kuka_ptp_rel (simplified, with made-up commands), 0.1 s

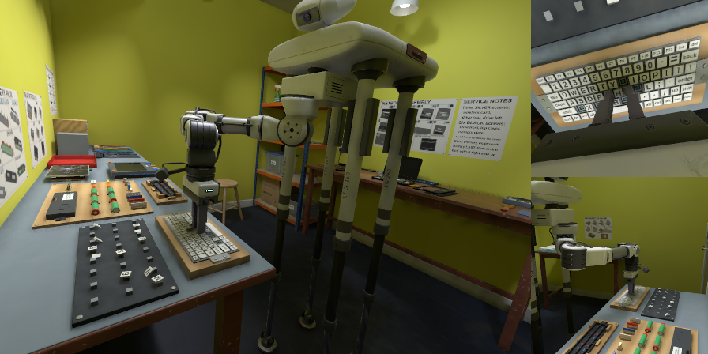R joints 56 90 -95 132 -94 87 -103, 590 60 28, 0 0 -100, -1 -100 0, 23. Torso joints 607. Base. Camera 802 602 284, -59 -78 -21, -81 59 8

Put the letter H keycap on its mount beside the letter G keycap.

GRIP(23.6)
